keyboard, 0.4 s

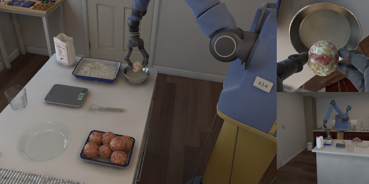R 47 874 1363, 15 91 -38, 93 1 37, 56, tips 0 -39 176, 15 39 178, -15 38 178. Base. Camera 1890, 4 62 78, 100 -6 0

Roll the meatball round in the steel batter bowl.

> a2 r1 w1 i1 j1 x15
